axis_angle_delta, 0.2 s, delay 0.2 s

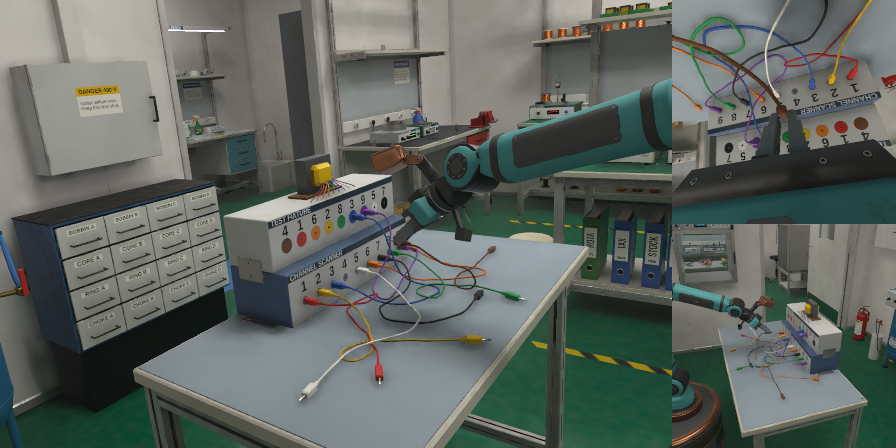R 618 -45 154, 74 3 -67, -4 100 -1, 12. Camera -41 804 481, 68 -68 -26, -72 -69 -9

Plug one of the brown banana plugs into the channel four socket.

position: 9.4 2.6 -7.2; rotation: 0.12 -0.02 0.99 4.6; gripper: 0.0
